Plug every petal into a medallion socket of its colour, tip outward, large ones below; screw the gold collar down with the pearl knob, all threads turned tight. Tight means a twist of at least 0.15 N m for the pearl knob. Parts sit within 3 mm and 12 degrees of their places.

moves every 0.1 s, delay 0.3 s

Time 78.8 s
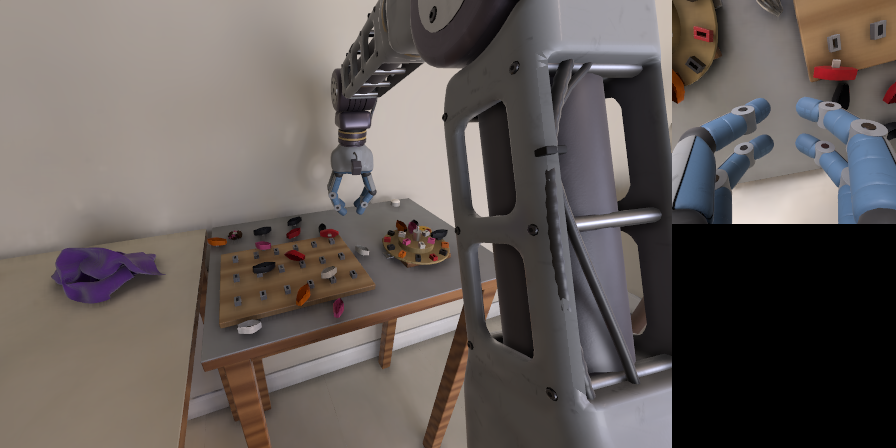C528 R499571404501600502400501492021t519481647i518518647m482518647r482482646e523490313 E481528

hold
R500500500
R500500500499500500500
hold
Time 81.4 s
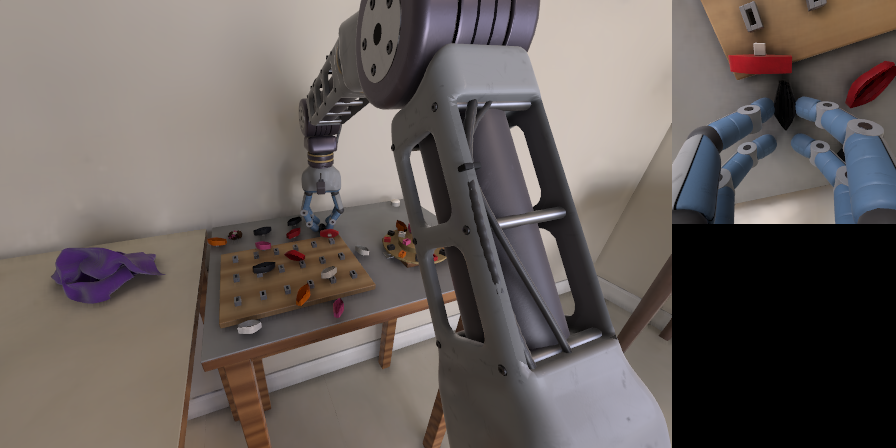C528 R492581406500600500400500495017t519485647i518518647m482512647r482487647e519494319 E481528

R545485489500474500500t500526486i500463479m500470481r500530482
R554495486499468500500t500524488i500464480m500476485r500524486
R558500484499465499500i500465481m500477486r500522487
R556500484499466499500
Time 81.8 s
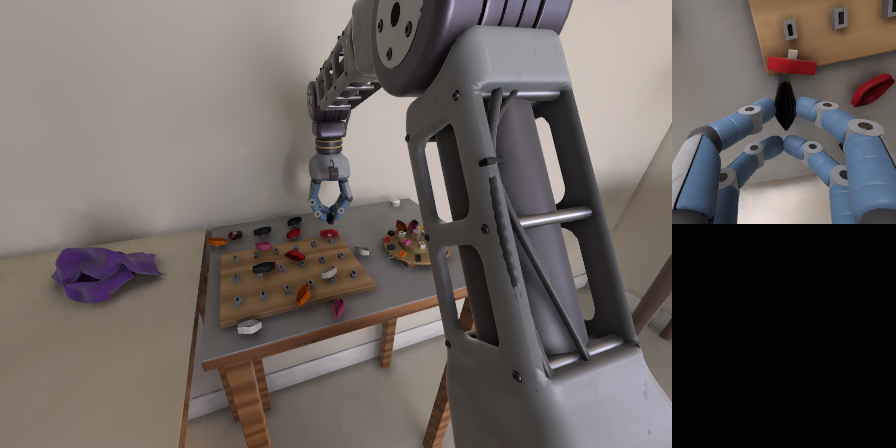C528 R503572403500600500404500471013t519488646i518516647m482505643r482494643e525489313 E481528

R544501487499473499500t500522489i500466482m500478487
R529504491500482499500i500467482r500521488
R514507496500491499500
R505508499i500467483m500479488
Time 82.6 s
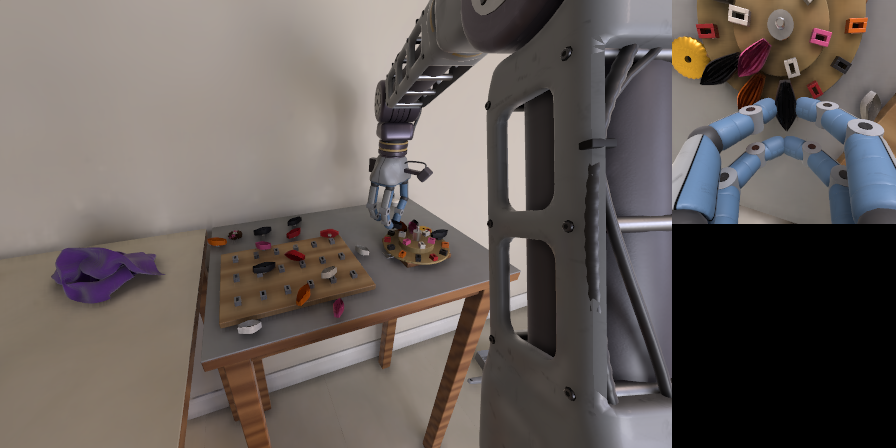C528 R530575395500600499434499425012t519488646i518516647m482505643r482494643e534484305 E481528

R500502501500502500500
R500504503499503500500
R499504503
R499504502
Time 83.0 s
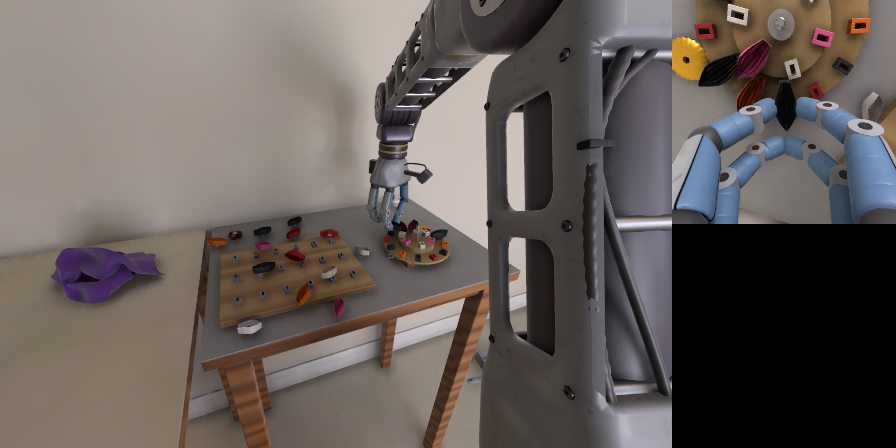C528 R530575395500600499433499426012t519488646i518516647m482505643r482494643e534485306 E481528

R499504500t500521490r500520489
R500506500
R500505500
hold
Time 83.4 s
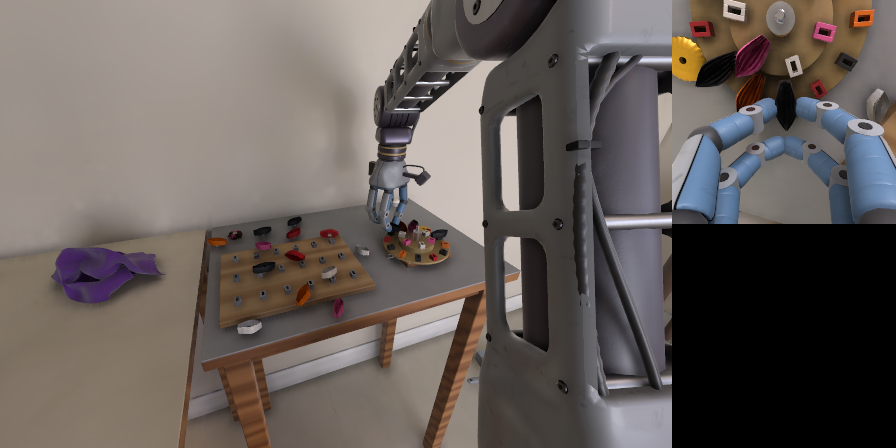C528 R529577396500600498432499427012t519488646i518516647m482505643r482494643e534485307 E481528

R500501500
hold
Ri500468484m500480489r500519489
R500501500
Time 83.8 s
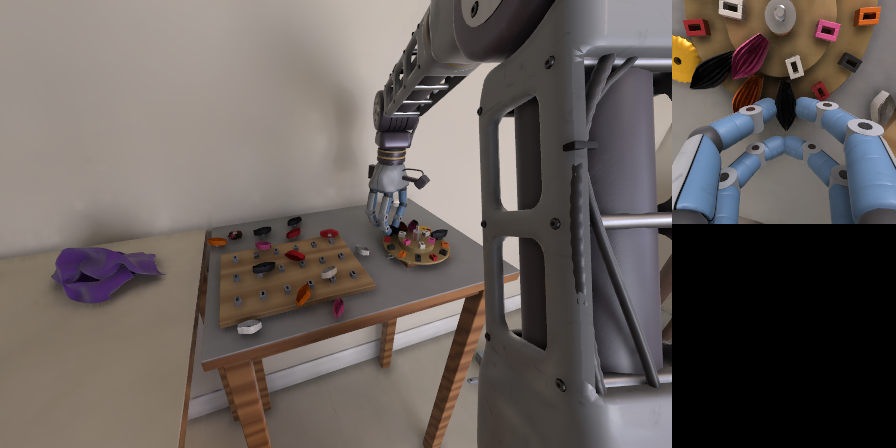C528 R529578396500600498432499427012t519488647i518516647m482505643r482494643e534486308 E481528

Rt500516493i500475489m500485492r500515492
Rt500505498i500491497m500495498r500505498
Rt500499500i500500501m500500499r500499500
Ri500501500m500501500
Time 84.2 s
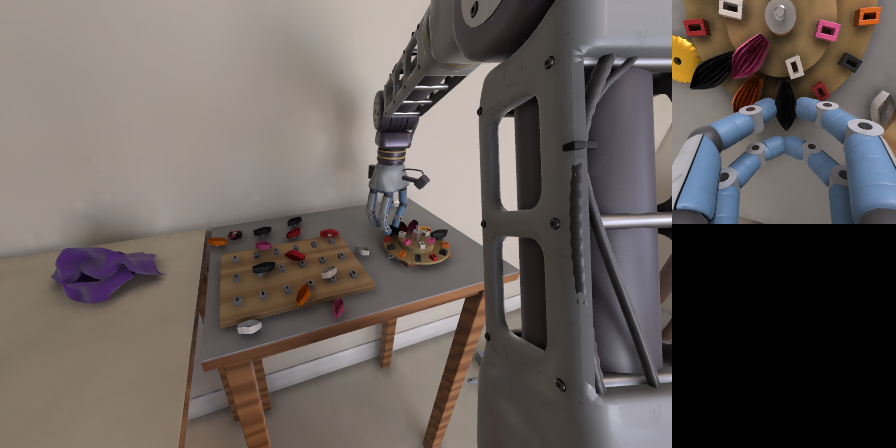C528 R529578396500600498432499427013t519488647i518516647m482505643r482494643e534486308 E481528

Rt500499500
Rt500498500i500500499m500501500r500500499
Rt500496500i500502499m500502500r500498500
Rt500493500i500504499m500508501r500493501
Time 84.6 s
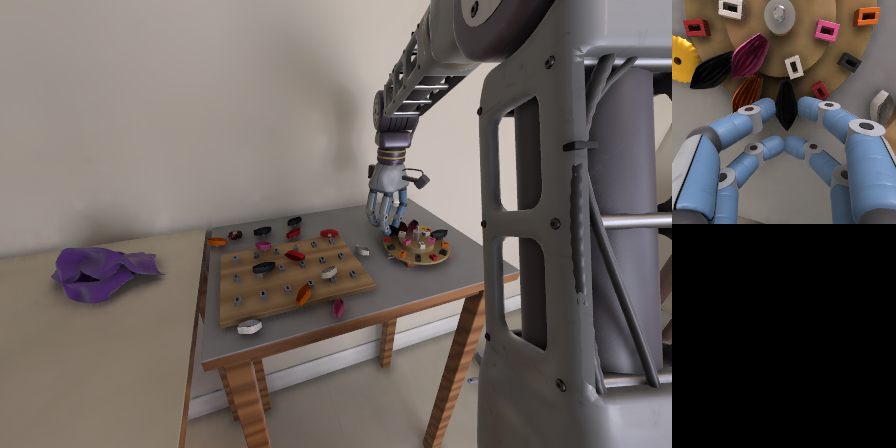C528 R529578396500600498432499427016t519487646i518519648m482507644r482492644e534486308 E481528

R500500500t500492501m500509502r500491502
R500491500500501501500t500491501i500501500m500509502r500492502
R497483501501503501500t500491502i500499500m500506502r500494502
R483482503501513501500i500497500m500504501
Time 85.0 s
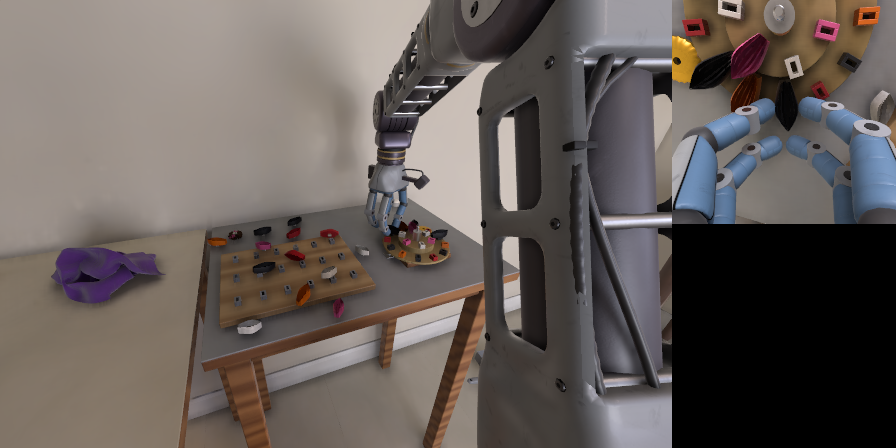C528 R529578396500600498432499427021t519485645i518522647m482513645r482487644e534486308 E481528

R466486504502525501500t500500501
R451493505503536502500t500503500
R441497506504544502500t500504499
R437500505504547502500r500499500
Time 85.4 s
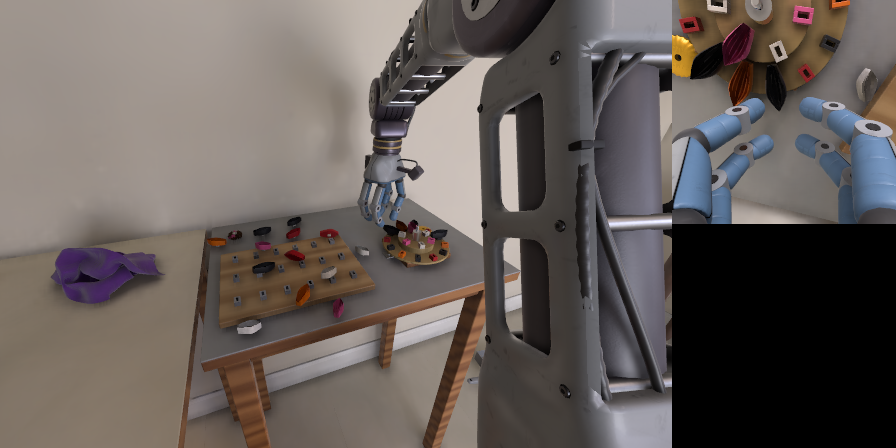C528 R519572397499600500415499447027t519477647i518520647m482519646r482481646e532485306 E481528

R438499504504548501500
R438499503504547501500
R438500502504547500500
R438501501504547499500
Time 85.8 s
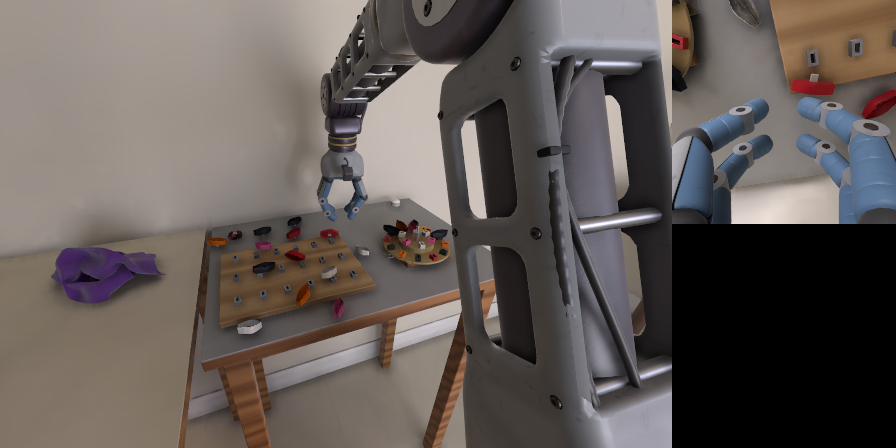C528 R493571400501600507401500513023t519480646i518520647m482519646r482481646e523487308 E481528

R438503500504546498500
R448506500503538498500
R463510500502528499500
R480508500501516500500
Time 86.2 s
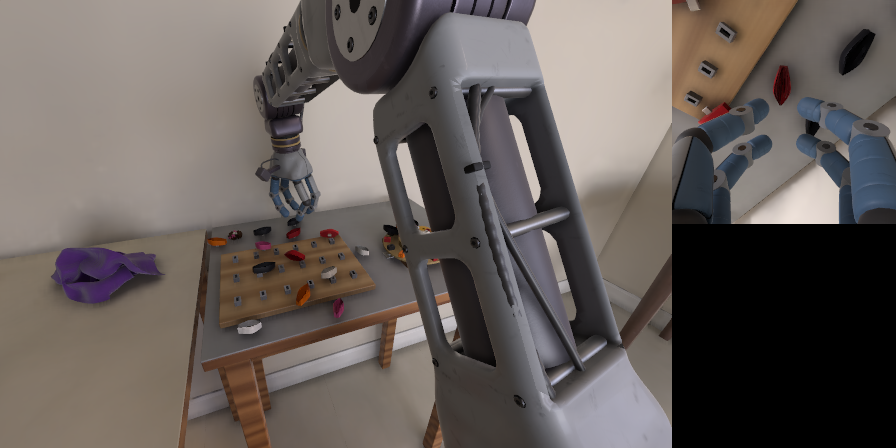C528 R470571401509599509425501567023t519480646i518519647m482519646r482481646e509493313 E481528

R492504500
hold
R500500499500500500500
hold
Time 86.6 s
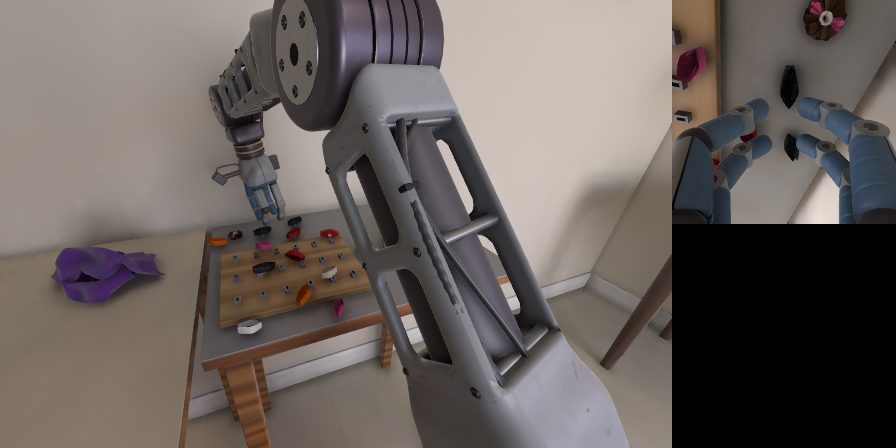C528 R460574401513599508446500584023t519480646i518519647m482519646r482481646e502498317 E481528

R500500500t500499500i500501500m500502500r500499500
R500504501t500498500i500503500m500503500r500497500
R499509502500501500500
R499513502i500502500
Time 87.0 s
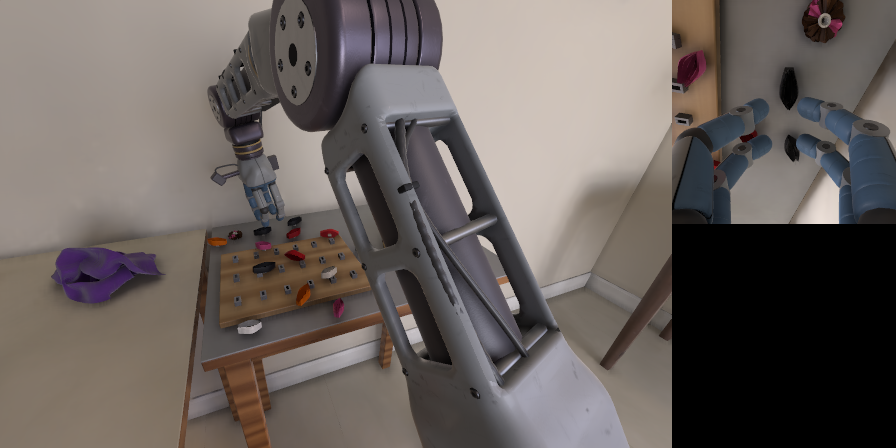C528 R460574400513599508446500584023t519480646i518520647m482519646r482480646e502498317 E481528

R499515501500501500500
R499513500
R499509500
R500505500
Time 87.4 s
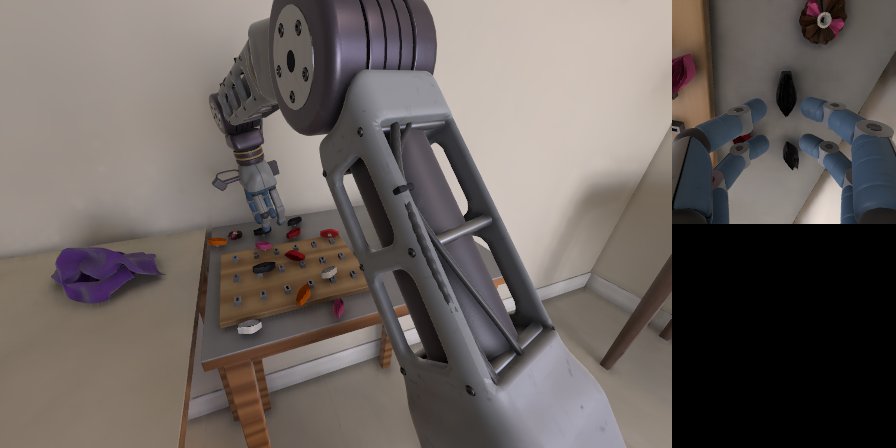C528 R459580401513599508447500585028t519478646i518522647m482522646r482478646e501499318 E481528

hold
hold
Ri500499500
Rt500503500i500496500m500496500r500504500
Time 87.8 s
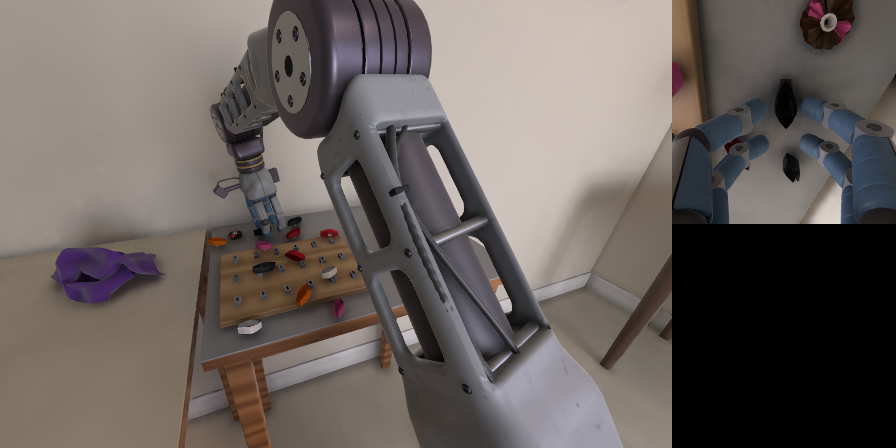C528 R459582401513599508447500585028t519478646i518522647m482522646r482478646e500499318 E481528

Rt500504500i500495500m500495500
Rt500504500i500495500r500505500
Rt500504500i500495500m500495500r500505500
R500498500t500504500i500495500m500495500r500505500
R501489500500501500500t500504500i500495500m500495500r500505500
R505480498500504500500t500499500i500500499m500495500r500505500
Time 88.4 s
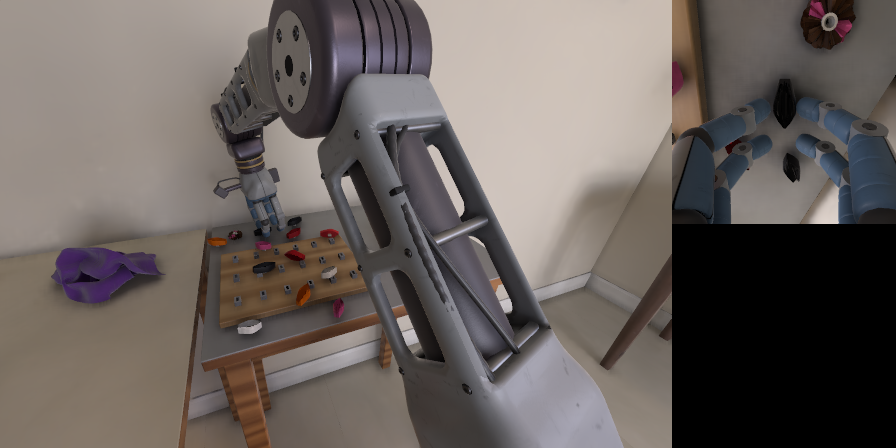C528 R459582401513599508447500585018t519483646i518517647m482517647r482483646e500499318 E481528

R520476491500515501500i500500499m500496500r500505500
R537477484500528500500t500506497i500490496m500493497r500506497
R553485477500540500500t500517493i500477490m500482490r500518490
R561495472499547500500t500524489i500466482m500472483r500528483
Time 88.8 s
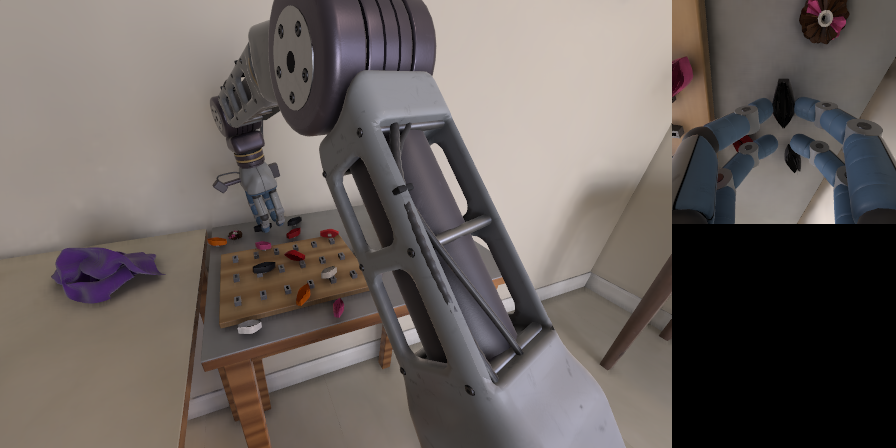C528 R463575399514599507456500590018t519483647i518517647m482511647r482488647e503497316 E481528

R565499470499550500500t500525488i500465480m500474483r500526484
R564500470500551499500m500475485
R563500471500551499500
R562500472499551500500
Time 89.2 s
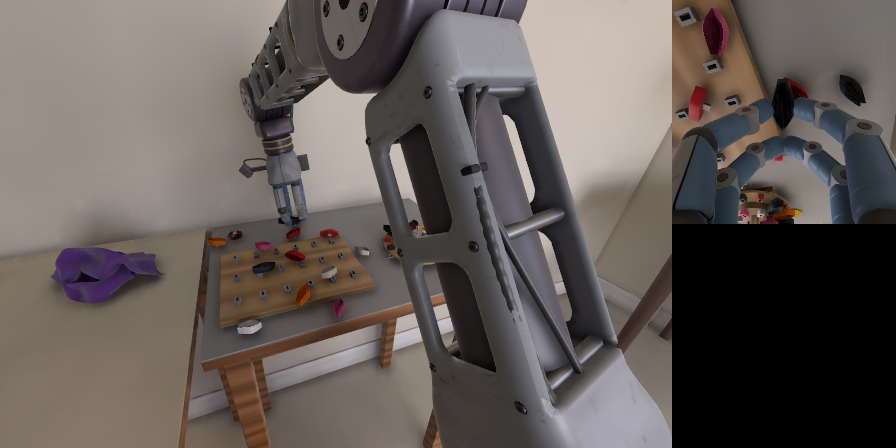C528 R487571388515599497519500598012t519485646i518514646m482505643r482495643e516487306 E481528

R561500472499551500500
R560500473499551499500
R560500474499550499500
R557500477499548500500
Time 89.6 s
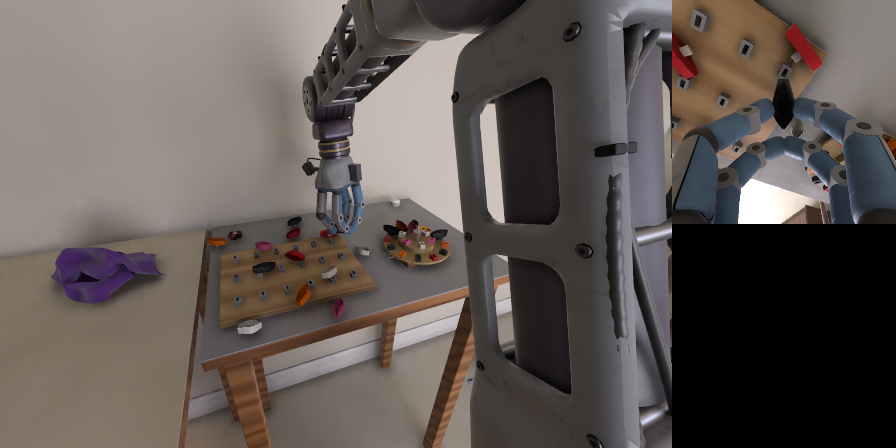C528 R514571374509599487582501558012t519486646i518514646m482505643r482495643e529481295 E481528

R546501482499539500500
R532503487499528500500
R516506493500514499500
R505508498500504499500
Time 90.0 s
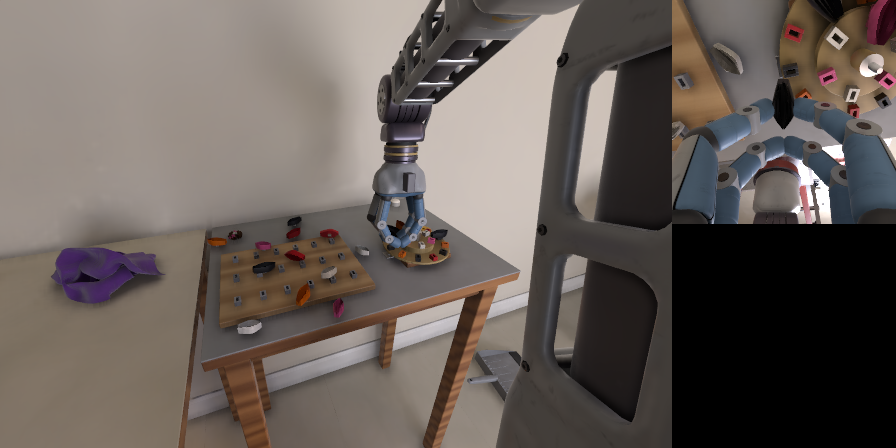C528 R534571365499599483600501499012t519486646i518514646m482505643r482495643e537478286 E481528

R500506501
hold
hold
R500500500
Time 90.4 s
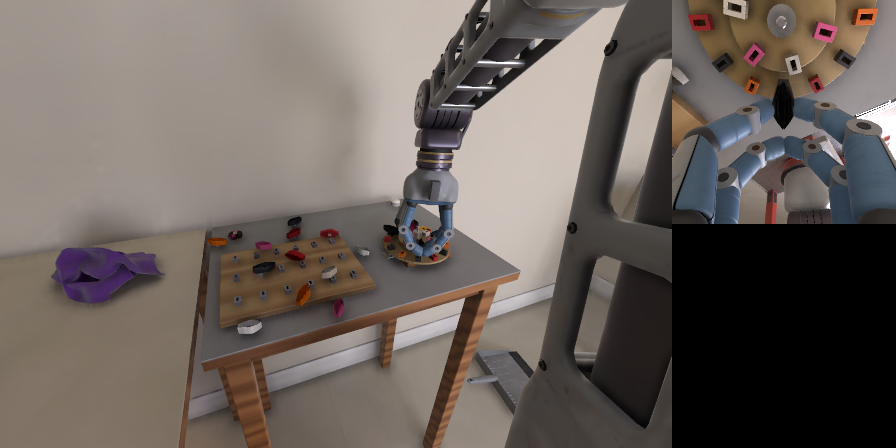C528 R540574362496599483598500480012t519486646i518514646m482505643r482495643e538478285 E481528

hold
R500502499500499500500
R501504499499498500500
R501504498499498500500
R500504498
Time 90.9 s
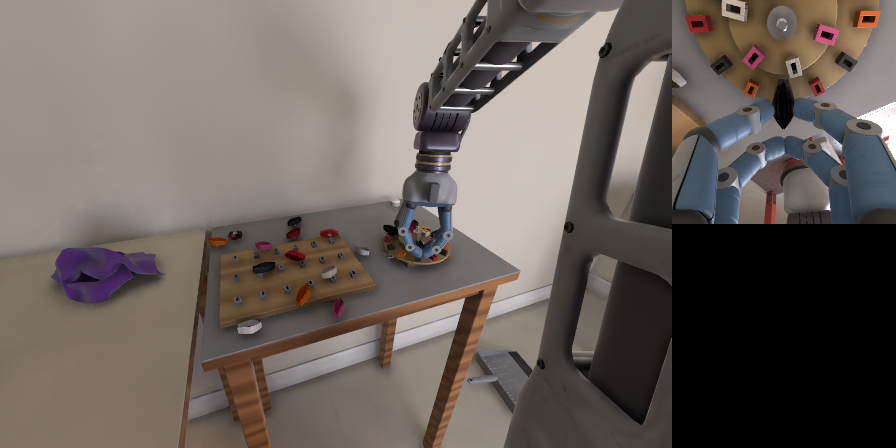C528 R540574362496599483598500481012t519486646i518514646m482505643r482495643e538478285 E481528

R499505499
R500506500
R500505500
R500503500
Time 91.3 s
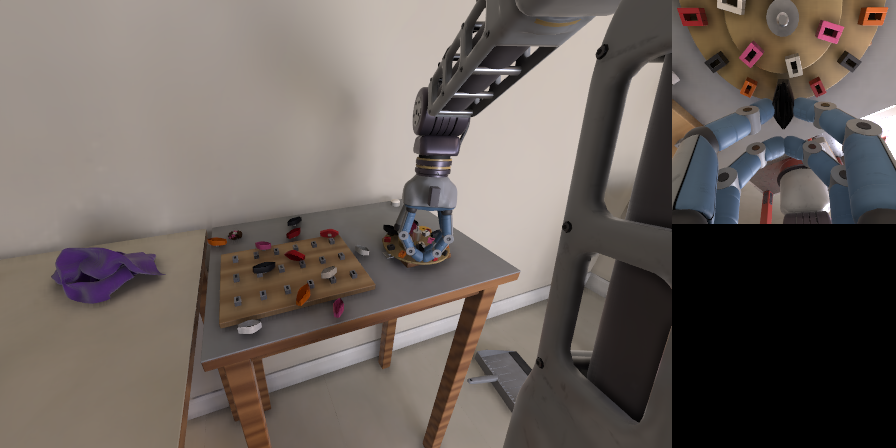C528 R540576362497598482599500483012t519486646i518514646m482505643r482495643e538478286 E481528

hold
hold
Rt500518492i500473486m500481489r500519490
Rt500506498i500490497m500493497r500507497
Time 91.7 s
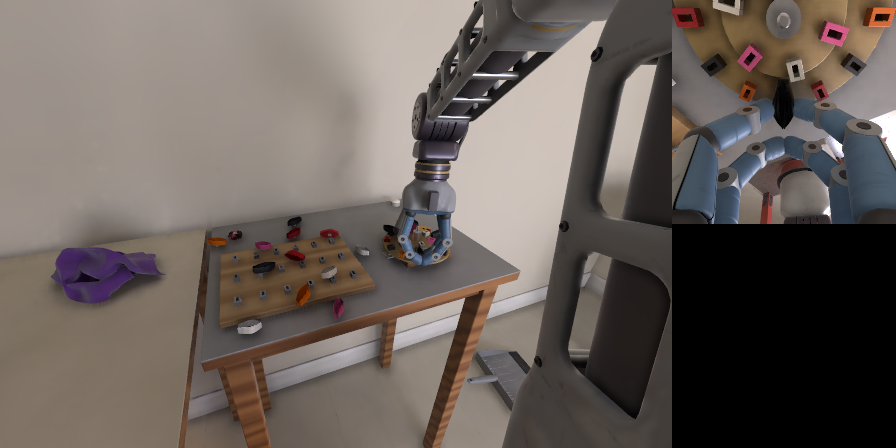C528 R540578362497598482598500483012t519486646i518514646m482505643r482495643e538478286 E481528

Rt500499500i500500501m500500501r500500501
Ri500501500m500501500r500500499
Rr500500499
Rt500499500i500500499m500500499r500500499
Rt500497500i500502500m500502500r500498500
R500499500t500497500i500502500m500502500r500498500
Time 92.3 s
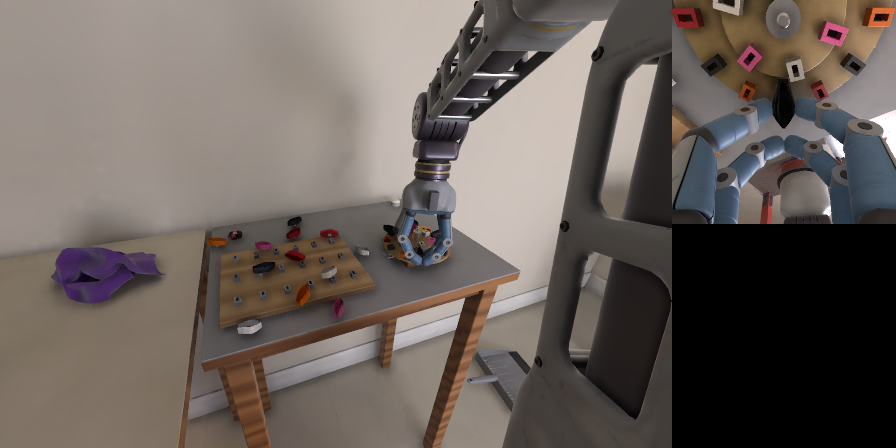C528 R540578362497598482598500483017t519484646i518517647m482507644r482493643e538478286 E481528

R500491500
R498484501500497500500m500506501r500494501
R491483505500488500500m500508502r500492502
R482486509500477500500i500501500m500508502r500492502
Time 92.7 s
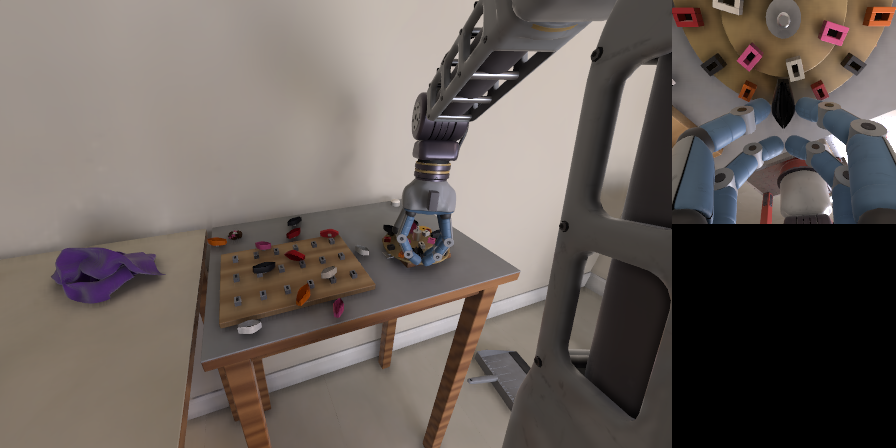C528 R540576361497598482598500483021t519481646i518518647m482509644r482491643e538478286 E481528

R472492515501464500500m500506502r500494502
R465498519501454500500m500504501
R461501522500450500500r500498501
R460500523500450500500
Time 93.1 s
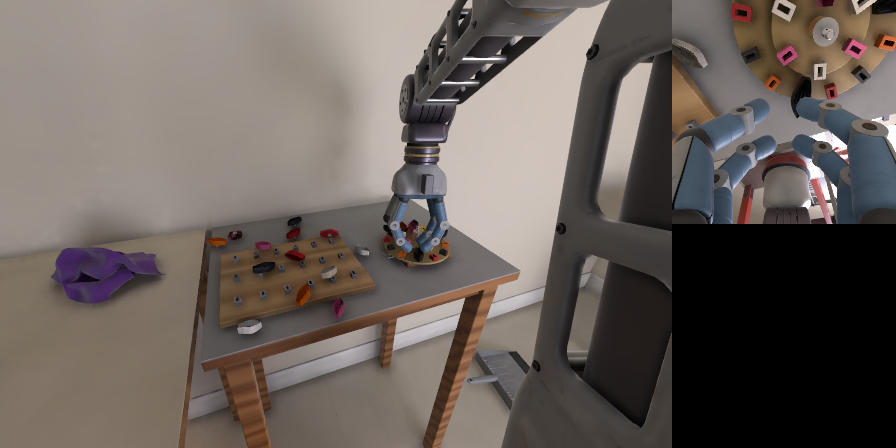C528 R532570367504599483597500524022t519481646i518519647m482517646r482482646e536478287 E481528

R459500524500449500500
R459500524501449501500
R458500525501449501500r500499500
R457500525500449501500
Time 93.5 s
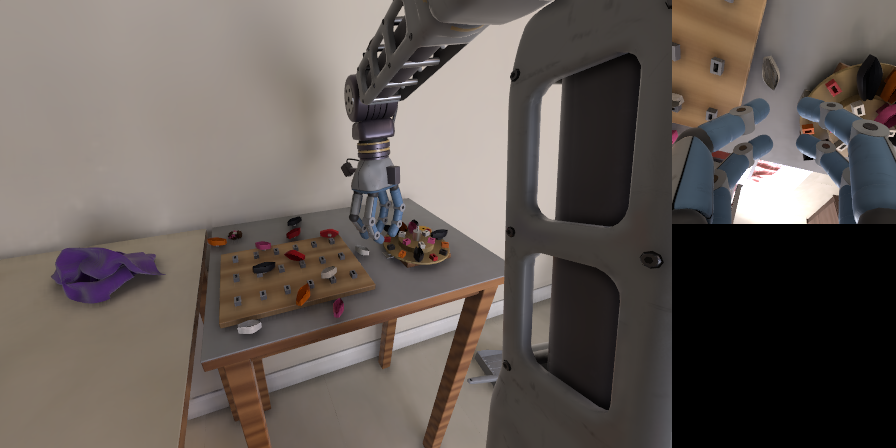C528 R515571377514598490554500584023t519481646i518519647m482519646r482481646e529481295 E481528

R456501526500449500500
R456500526500450501500
R455502525500450501500
R457505524500453501500
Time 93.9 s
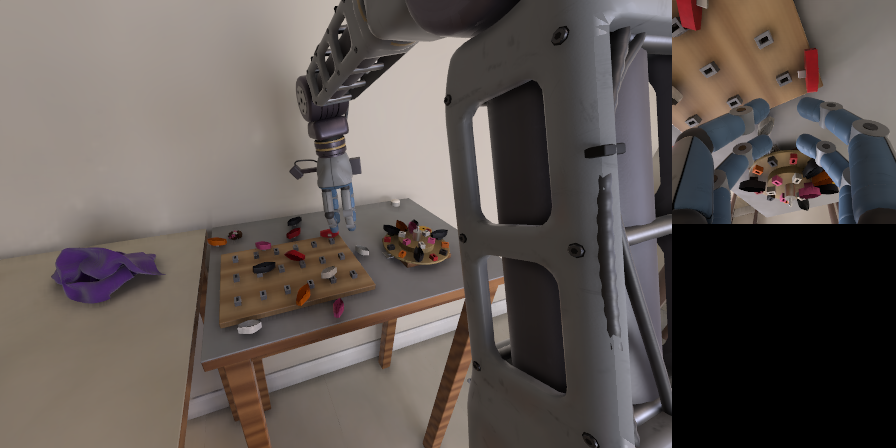C528 R499571387516599501491501600023t519481646i518519647m482519646r482481646e521484302 E481528

R466508518501463500500
R478509512501475500500
R489506506500488501500
R497503502
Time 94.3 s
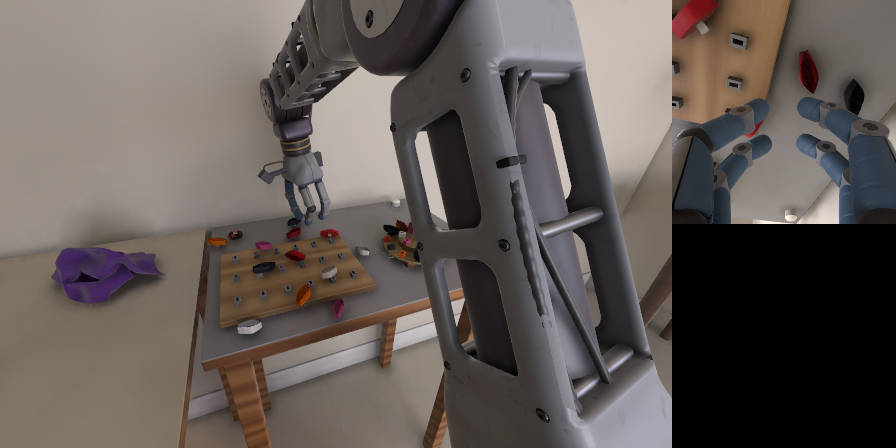C528 R481573398511599511429501570023t519481646i518519647m482519646r482480646e514489308 E481528

hold
R500499500500500500500
R500500500
R500501500t500498500i500502500m500503500r500498500
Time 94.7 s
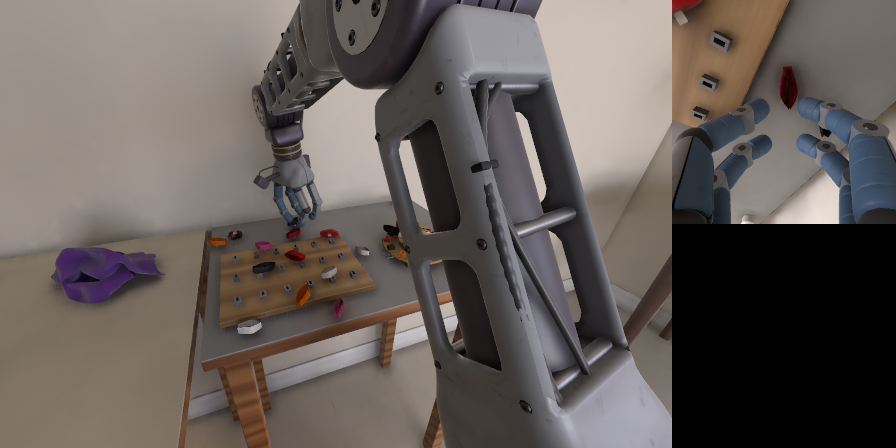C528 R479574399510599511424500565023t519481646i518519647m482519646r482480646e513490310 E481528

R499506500t500497500i500503500
R498511501r500498500
R497514501
R498514501
R499512501
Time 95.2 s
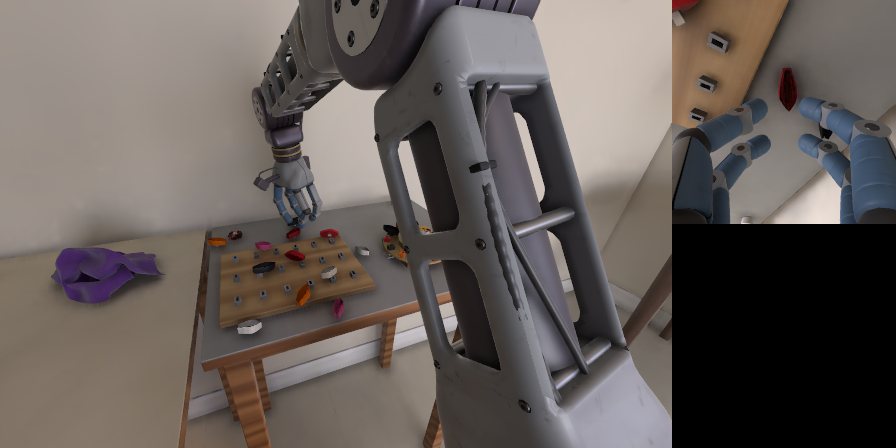C528 R478577399510599511424500565028t519478646i518522647m482522646r482479646e512490310 E481528

R500508500
R500504500
hold
hold
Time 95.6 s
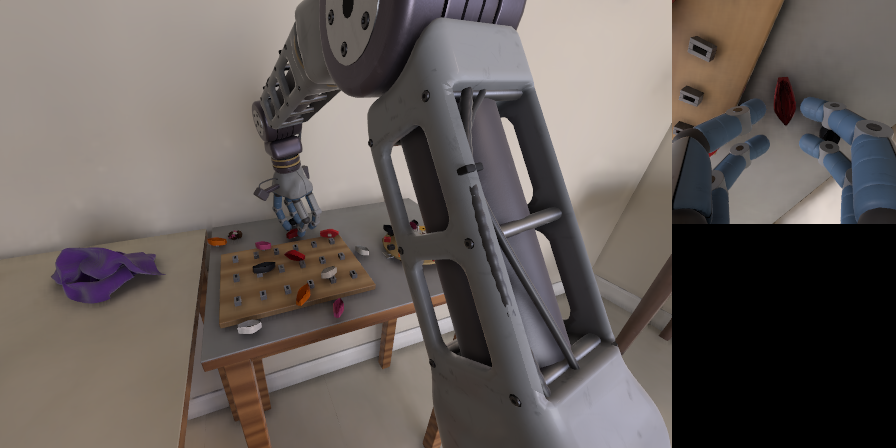C528 R478582399510599511424500565028t519478646i518522647m482522647r482478646e512491312 E481528

hold
Rt500503500i500496500m500497500r500503500
Rt500504500i500495500m500495500r500505500
Ri500495500
Rt500504500i500495500m500495500r500505500
Rt500504500i500495500m500495500r500505500
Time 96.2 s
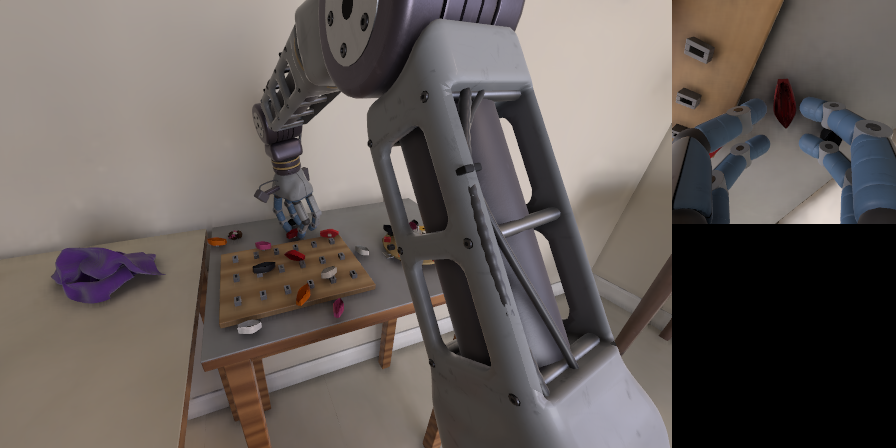C528 R478582400510599511424500565022t519481646i518519647m482519647r482481646e512491312 E481528

R500498500t500504500i500495500m500495500r500505500
R501489499500501500500t500499500i500499499m500495500r500505500
R505479498500504500500t500501500i500497499m500499500r500501500
R521471491500516500500t500510496i500484493m500487494r500513494
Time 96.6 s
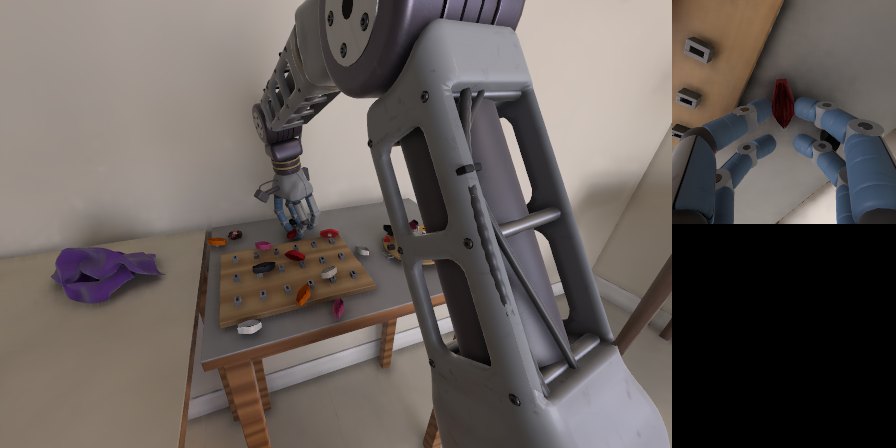C528 R478581400510599511424500565016t519484647i518516647m482514647r482486647e512491312 E481528

R539470483500530500500t500520491i500472486m500476486r500524486
R555479475500542500500t500525487i500465480m500470481r500530481
R564493471500549500500m500475485r500525485
R567499469499552500500t500524488
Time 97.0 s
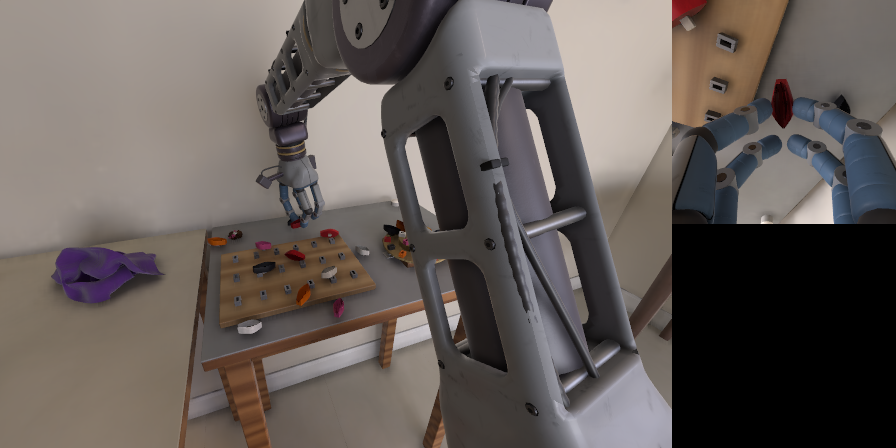C528 R487570395512599509441500581013t519484646i518514646m482506643r482494643e517487306 E481528

R566500468499554500500
R564500469499554499500
R563500469499553499500
R562500469499553500500
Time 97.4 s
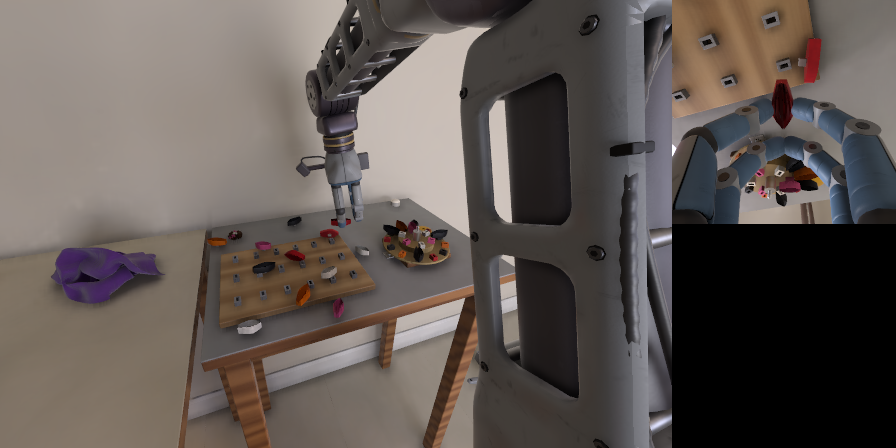C528 R514569382514599498513501599012t519485646i518514646m482505643r482495643e528481295 E481528

R560501471499552500500
R551504476499545499500
R539508482499534499500
R522512490500519499500
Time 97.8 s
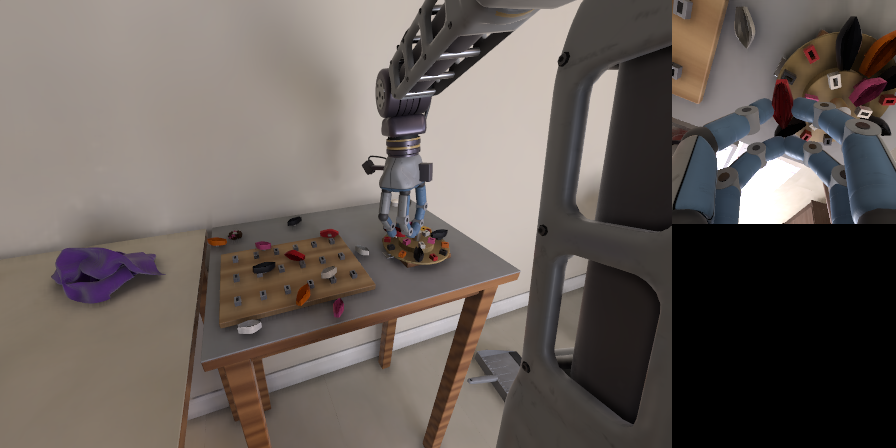C528 R540569368508599487579502561012t519485646i518514646m482505643r482495643e537478286 E481528

R508514497500507499500
R500510500
R499503500500500500500
hold
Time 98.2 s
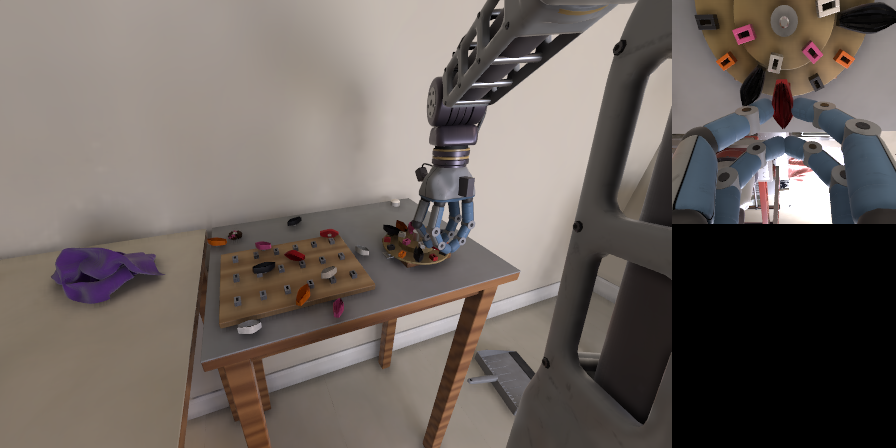C528 R551574363504599484595501531012t519485646i518514646m482505643r482495643e539478285 E481528

hold
R501502501
R502503501499500500500
R501504500
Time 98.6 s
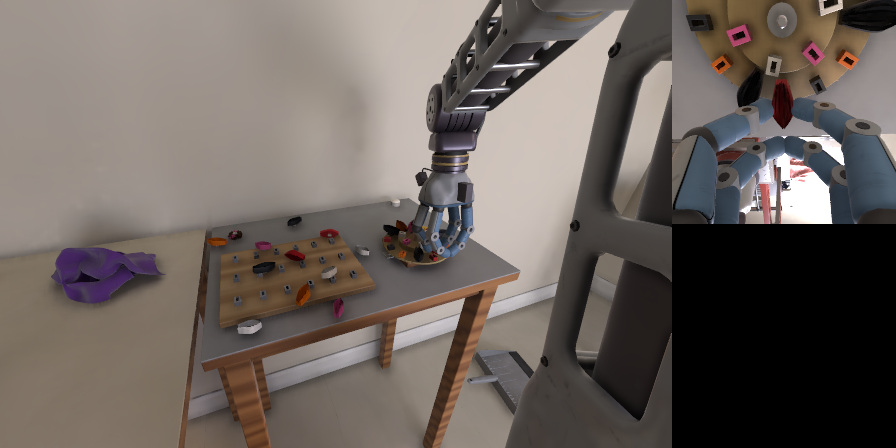C528 R550574363504599484595501531012t519485646i518514646m482505643r482495643e539478285 E481528

R501504499
R500505499
R500506500
R500505500
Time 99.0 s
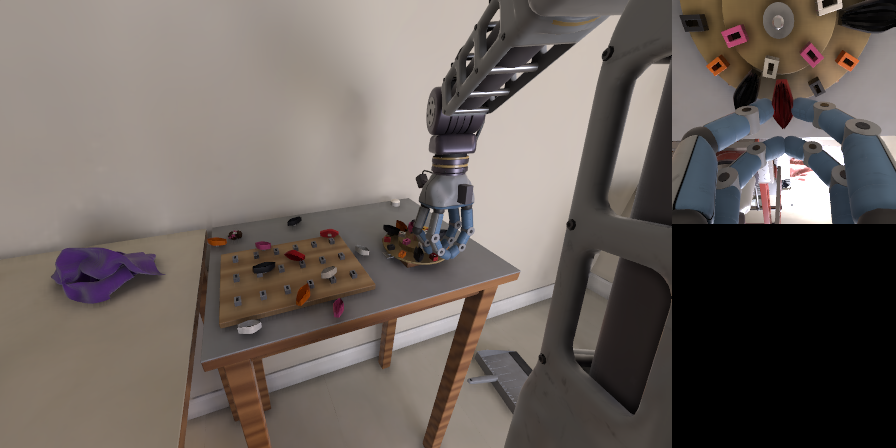C528 R551576362504599484595501531012t519485646i518514646m482505643r482495643e539478286 E481528

R500503500
hold
hold
Rt500518491i500474487m500481489r500519489
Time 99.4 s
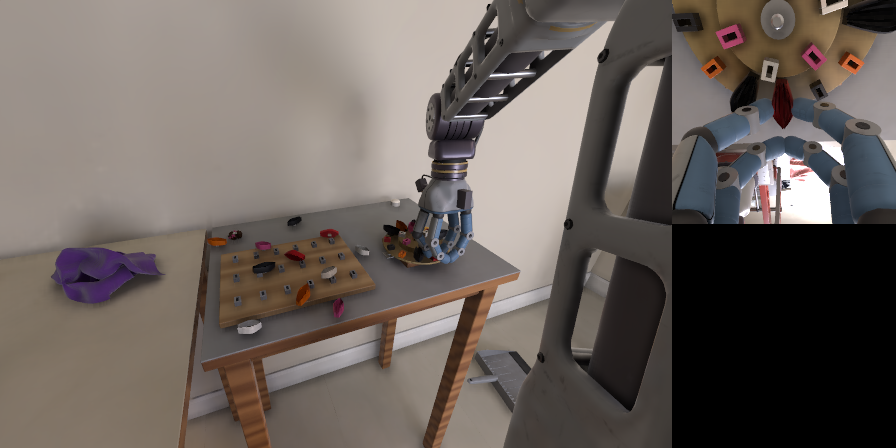C528 R551578362504599484595501531012t519485646i518514646m482505643r482495643e540478287 E481528

Rt500506498i500490497m500493497r500507497
Rt500499500i500500501m500500501r500500501
Ri500501500m500501500r500499500
Rt500499500
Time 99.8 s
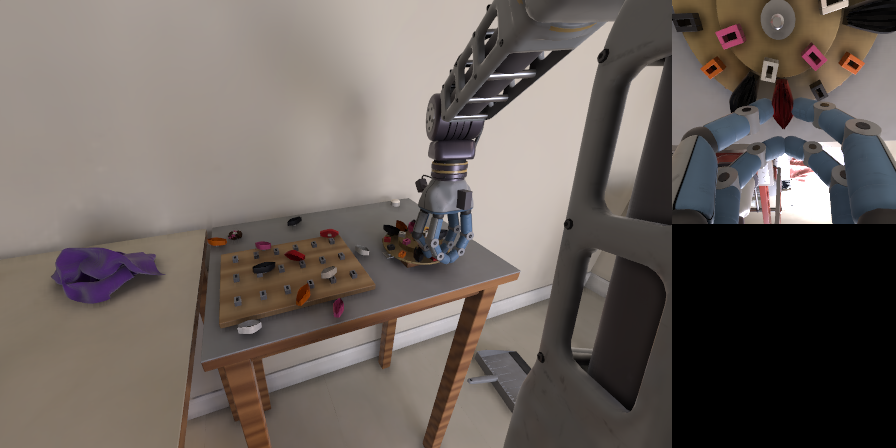C528 R551578362504599484595501531013t519485646i518514646m482505643r482495643e540478287 E481528

Rt500499500i500500499m500500499r500500499
Rt500496500i500501499m500502499r500498499
R500499500i500501499
R499491500t500495500i500501499
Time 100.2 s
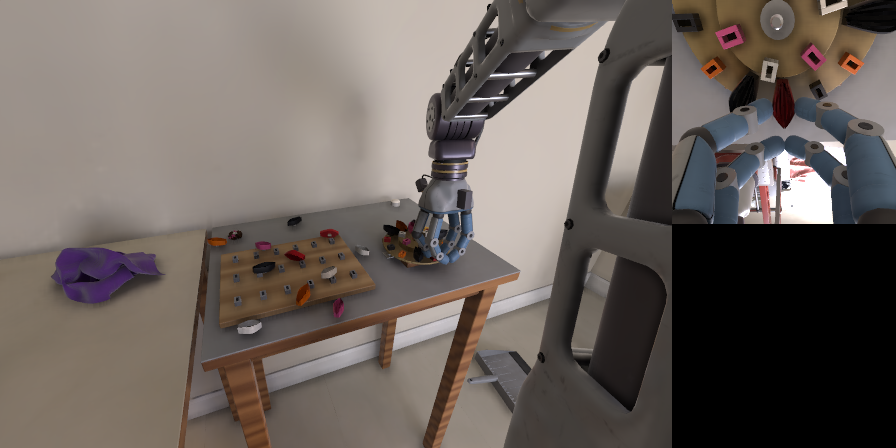C528 R551577362504599484595501531017t519484645i518517647m482507644r482493644e540478287 E481528

R496484502500502500500t500496501
R484484508501507500500t500497501
R469489516502512500500t500500501i500501501m500506502r500494502
R453495524503519501500t500501501i500501501m500508503r500492503
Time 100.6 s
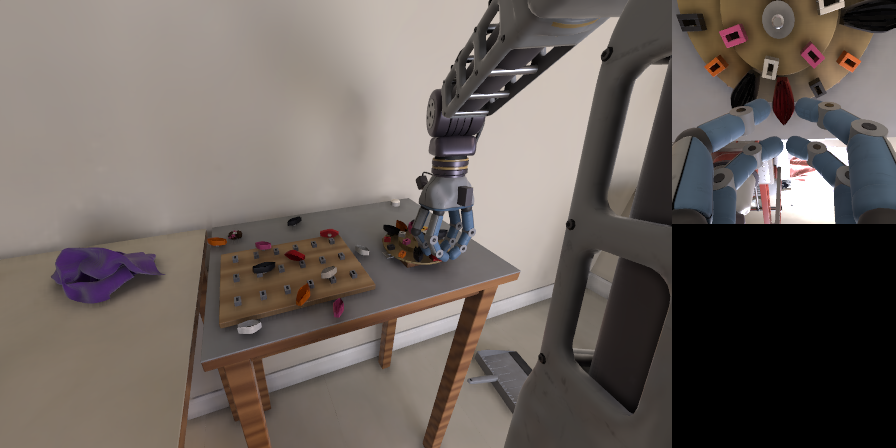C528 R550574363504599484595502530022t519480645i518518646m482509643r482491643e539478285 E481528

R441499530504524501500t500502500m500508503r500492503
R436500533504526500500i500501500m500506502r500494502
R435500533504526500500
R436501534504526500500
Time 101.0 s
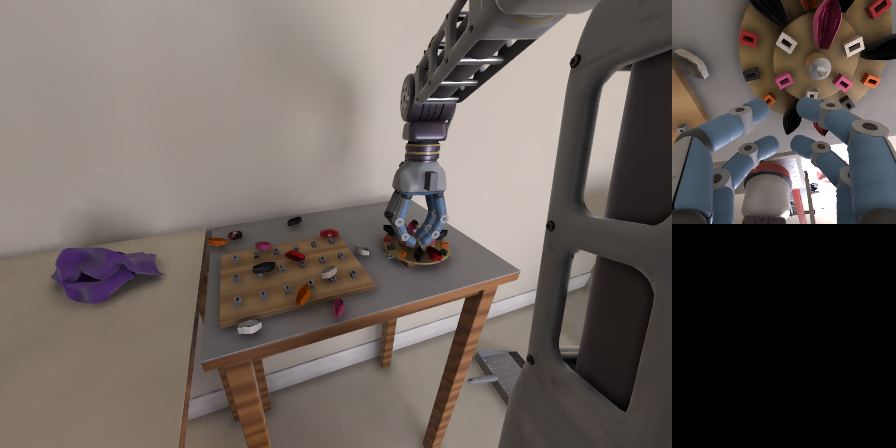C528 R528571374500599488600500500023t519480646i518519647m482517646r482484646e536479291 E481528

R436501534504526500500
R435501534504526500500r500499500
R435501535504526500500
R437503535504526499500
